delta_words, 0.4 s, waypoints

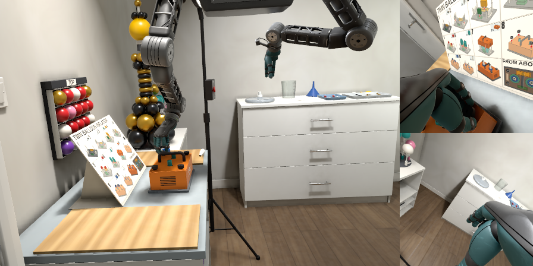R 341 82 1591, 0 100 0, 7 0 100, 96, tips 15 -12 123, 21 106 124, 4 106 125, -13 107 122. L -181 370 1321, 0 100 -1, 51 1 86, 20, tips 15 -25 125, 24 -60 126, 6 -61 126, -10 -40 66. Base. Camera 476, -1 22 98, 100 6 0

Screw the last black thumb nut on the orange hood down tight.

R down 1 tipaway 0 L away 2 cw 50 close 18t501487497i498508498m500507497r500500497 B500500500
